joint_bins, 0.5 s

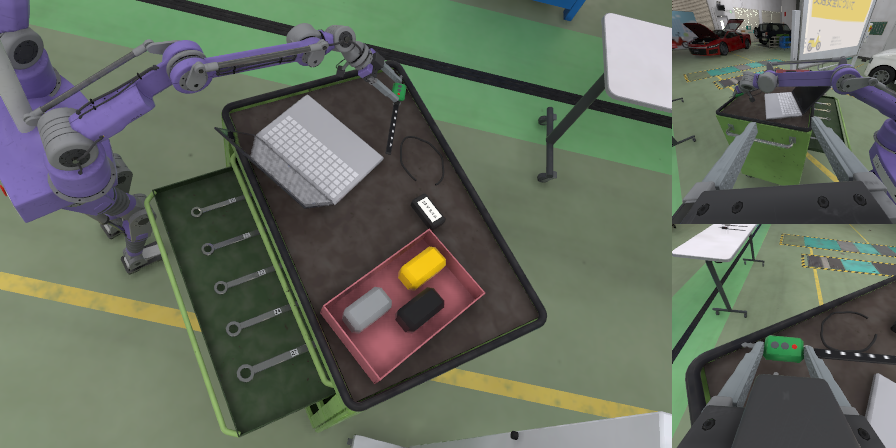R joints 9 62 92 -40 46 55, 831 -418 985, 57 -56 -60, -70 -71 0, 59. L joints 18 17 95 72 103 87, 502 113 1222, 6 -95 -31, -99 -9 10, 80. Torso joints 323. Camera -31 -1056 2209, 34 27 -90, 81 -56 14

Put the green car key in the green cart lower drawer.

147 87 145 156 123 96 157 128 128 128 128 128 128 255 128
